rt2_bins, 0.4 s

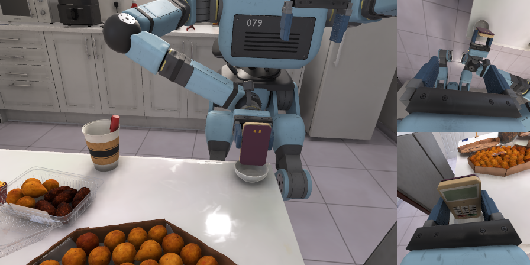R 609 -104 102, 99 0 -15, 0 -100 0, 63. L 590 -16 344, 0 0 -100, 0 -100 0, 94. Camera 1190 -218 411, -89 -3 -45, -5 100 3

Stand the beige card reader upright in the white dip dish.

0 129 127 116 129 127 128 110 128 128 128 128 128 128 0
